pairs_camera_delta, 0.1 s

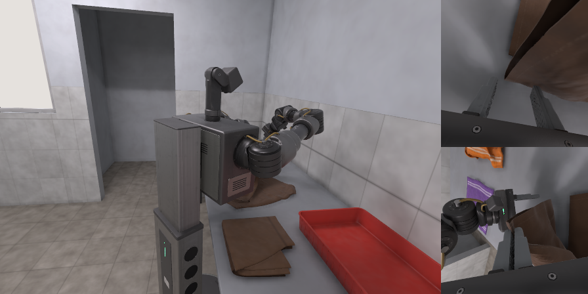R 291 -42 1383, -25 51 83, 56 77 -31, 3. L 263 113 1515, 31 94 -12, -75 17 -64, 50. Base. Camera 638, 4 -95 -30

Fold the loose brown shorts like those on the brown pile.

R: position x=-5 y=-4 z=+3 rotation rx=+0.9 ry=+0.0 rz=+0.6 grip=-3 | L: position x=+0 y=+0 z=+0 | base forward=+0 left=+0 turn_left=+0.0
